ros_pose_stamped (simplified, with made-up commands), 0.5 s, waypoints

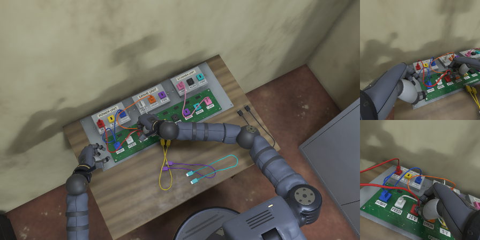R 637 110 63, 1 34 -94, 100 0 1, 0, tips 16 39 124, 16 57 125, 6 43 72, -10 40 63, -21 39 57. L 588 284 155, 0 -56 -83, -100 0 0, 14, tips 15 -27 124, 15 -67 125, 7 -44 74, -10 -40 66, -21 -39 59. Base. Camera 152 223 1489, 30 -19 -94, -47 -88 3
right_pose: {position: {x: 0.6367, y: 0.1104, z: 0.0628}, orientation: {x: -0.696, y: -0.696, z: -0.126, w: 0.121}}
right_gripper: {position: 0.0000}
right_thumb: {thumb_x: 0.0157, thumb_y: 0.0393, thumb_z: 0.1238}
right_index: {index_x: 0.0164, index_y: 0.0567, index_z: 0.1246}
right_middle: {middle_x: 0.0065, middle_y: 0.0435, middle_z: 0.0718}
right_ring: {ring_x: -0.0097, ring_y: 0.0399, ring_z: 0.0633}
right_little: {little_x: -0.0209, little_y: 0.0391, little_z: 0.0571}
left_pose: {position: {x: 0.5881, y: 0.2841, z: 0.1551}, orientation: {x: 0.676, y: -0.677, z: 0.207, w: 0.204}}
left_gripper: {position: 0.0136}
left_thumb: {thumb_x: 0.0149, thumb_y: -0.0269, thumb_z: 0.1244}
left_index: {index_x: 0.0153, index_y: -0.0671, index_z: 0.1253}
left_middle: {middle_x: 0.0065, middle_y: -0.0439, middle_z: 0.0737}
left_ring: {ring_x: -0.0100, ring_y: -0.0405, ring_z: 0.0657}
left_little: {little_x: -0.0211, little_y: -0.0387, little_z: 0.0595}
base: {forward: 0.0000, left: 0.0000, turn_left: 0.000}

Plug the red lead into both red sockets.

right_pose: {position: {x: 0.6355, y: 0.1095, z: 0.0475}, orientation: {x: -0.698, y: -0.696, z: -0.124, w: 0.114}}
right_thumb: {thumb_x: 0.0171, thumb_y: 0.0547, thumb_z: 0.1181}
right_index: {index_x: 0.0188, index_y: 0.0420, index_z: 0.1193}
right_middle: {middle_x: 0.0065, middle_y: 0.0436, middle_z: 0.0661}
right_ring: {ring_x: -0.0097, ring_y: 0.0409, ring_z: 0.0594}
right_little: {little_x: -0.0212, little_y: 0.0404, little_z: 0.0535}
left_pose: {position: {x: 0.5886, y: 0.2839, z: 0.1554}, orientation: {x: 0.676, y: -0.677, z: 0.207, w: 0.204}}
left_gripper: {position: 0.0135}
left_thumb: {thumb_x: 0.0150, thumb_y: -0.0264, thumb_z: 0.1244}
left_index: {index_x: 0.0153, index_y: -0.0673, index_z: 0.1252}
left_middle: {middle_x: 0.0064, middle_y: -0.0434, middle_z: 0.0731}
left_ring: {ring_x: -0.0100, ring_y: -0.0406, ring_z: 0.0658}
left_little: {little_x: -0.0208, little_y: -0.0386, little_z: 0.0594}
